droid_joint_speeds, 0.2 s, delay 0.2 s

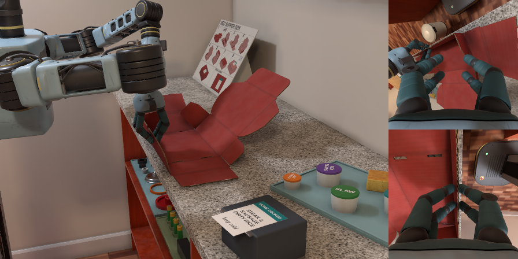R joints 99 30 -99 118 88 -82 -91, 392 -49 939, 12 0 -99, -99 2 -12, 2, tips 19 -4 130, 19 15 130, -19 17 129, -19 -2 130. L joints 78 52 -59 109 107 -95 -58, 430 136 1052, -7 -41 -91, 44 81 -40, 35, tips 19 26 131, 19 -25 131, -19 -25 131, -19 25 131. Torso joints 671. Base. Camera 178 -1279 1389, 24 91 -33, 96 -27 -3

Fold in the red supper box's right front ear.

[0.16, 0.13, 0.25, 0.07, 0.32, -0.19, 0.08, 0.80, 0.000, 0.000, 0.000, 0.000, 0.000, 0.000, 0.000, -0.008, 0.005, 0.000, 0.000, 0.000, 0.09, -0.28, -0.15, 0.26, -0.37, -0.25, -0.80, 0.68, 0.000, 0.020, 0.008, 0.000, -0.029, 0.009, 0.000, -0.030, 0.009, 0.000, 0.030, 0.009, 0.000, 0.000, 0.000, 0.00]
